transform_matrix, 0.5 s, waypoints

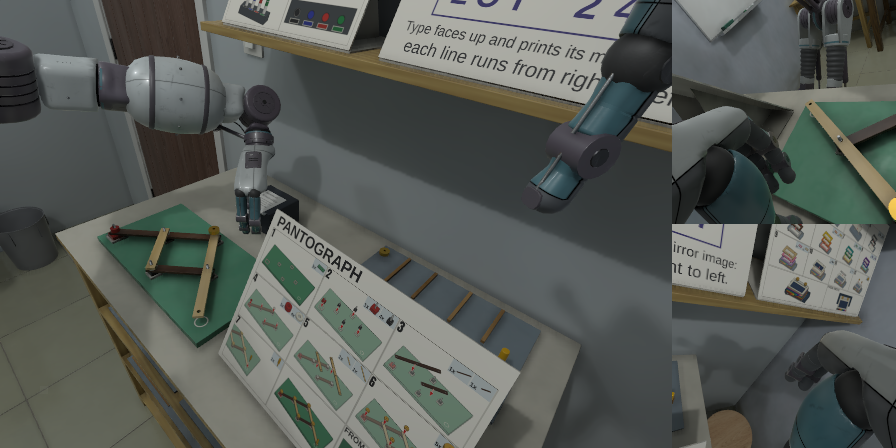R 591 -99 522, 0 -1 -100, 87 -50 0, 119, tips 21 -14 152, 30 130 154, 6 130 155. L 582 531 118, -1 -1 -100, 46 89 -1, 35, tips 22 -30 153, 34 -85 154, 9 -86 154. Base. Camera 334 -136 609, 48 66 -58, 83 -56 6
right matrix: 0.500 0.866 -0.003 0.591 0.866 -0.500 -0.008 -0.099 -0.009 0.002 -1.000 0.522; gripper: 0.119; thumb: 0.021 -0.014 0.152; index: 0.030 0.130 0.154; middle: 0.006 0.130 0.155
left matrix: -0.887 0.462 -0.006 0.582 0.462 0.887 -0.009 0.531 0.001 -0.011 -1.000 0.118; gripper: 0.035; thumb: 0.022 -0.030 0.153; index: 0.034 -0.085 0.154; middle: 0.009 -0.086 0.154
base: 0.000 0.000 0.000

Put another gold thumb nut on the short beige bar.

right matrix: 0.500 0.866 -0.003 0.590 0.866 -0.500 -0.007 -0.099 -0.008 0.001 -1.000 0.522
left matrix: -0.966 0.257 -0.001 0.680 0.257 0.966 -0.009 0.350 -0.001 -0.009 -1.000 0.106; thumb: 0.022 -0.031 0.154; index: 0.034 -0.086 0.154
